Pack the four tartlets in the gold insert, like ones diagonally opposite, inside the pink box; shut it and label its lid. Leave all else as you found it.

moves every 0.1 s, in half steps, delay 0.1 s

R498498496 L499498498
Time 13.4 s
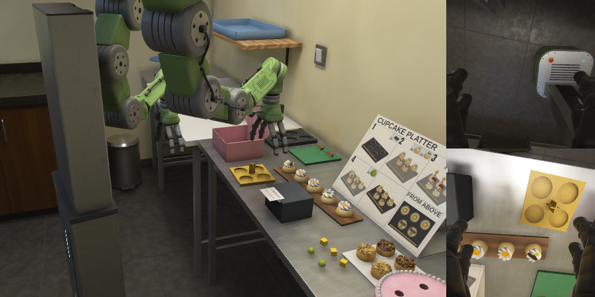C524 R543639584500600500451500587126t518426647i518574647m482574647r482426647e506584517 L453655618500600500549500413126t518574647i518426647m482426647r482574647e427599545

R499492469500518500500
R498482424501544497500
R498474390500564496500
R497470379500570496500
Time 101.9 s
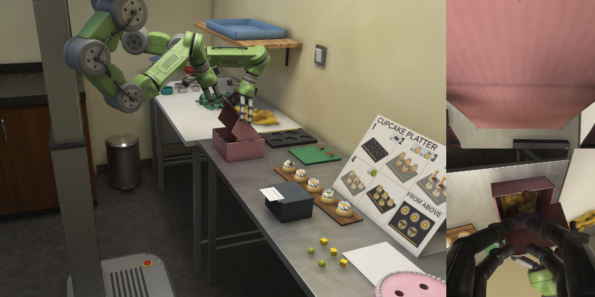C524 R496615632531588535467475591013t518486647i518514646m482515647r482486647e426591561 L515641655462592487466500594126t518601627i518398628m482399630r482602629e463571660

R500524521 L487526498t500495504m500506504r500494504
R501526522
R501526522 L496502500500500500500m500506503r500494503
R501526522 Lt500494505m500505503r500495503
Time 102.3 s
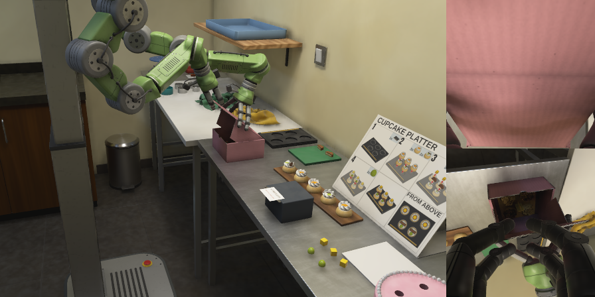C524 R497621637531589535467476591013t518486647i518514646m482515647r482486647e428593562 L513645654460591486466500594126t518596631i518398628m482405633r482596633e463572660

R499522519 Lm500499499r500495503
R498512510500500500500 Lt500499500r500495504
Lt500501499r500499501
Lt500495503i500506505m500508505r500495503
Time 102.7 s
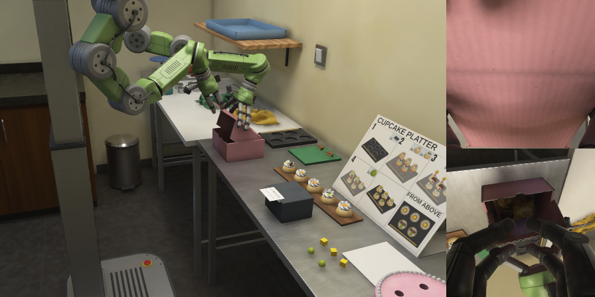C524 R497624639531589535467476591013t518486647i518514646m482515647r482486647e429594563 L513645655460591486466500594126t518594633i518398628m482405633r482593635e463572660

R497498499 Lt500494504i500507506m500509506r500493504
Lm500508505
Li500504503r500493504
L496498497
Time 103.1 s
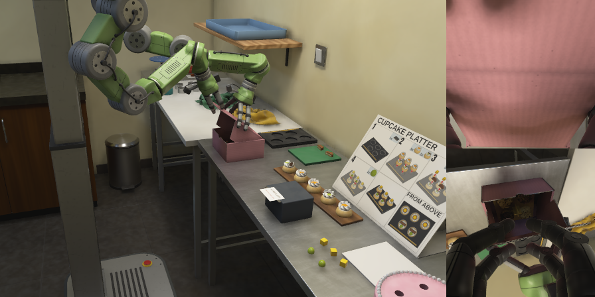C524 R497624639531589535467476591013t518486647i518514646m482515647r482486647e429593563 L513645654460591486466500594126t518591635i518401631m482407634r482592635e463572660

hold
Li500503502
L497498499
hold
R496502497
R491512496501500497500
R483522493
R478528493503500496500 Li500501501m500507504r500492504
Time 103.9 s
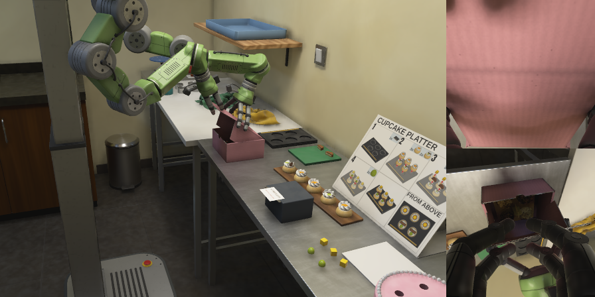C524 R495627638532588535467476591013t518486647i518514646m482515647r482486647e427594561 L513645654460591486466500594126t518591635i518401631m482407634r482591636e463572660

R478532493502502495500
R481538494503502492500 Li500502502m500510506r500492505
R486542496503502492500r500499500 Lt500497501i500506504m500511506r500492504
R492544497503502492500 Lt500495503i500509506m500512506r500491504
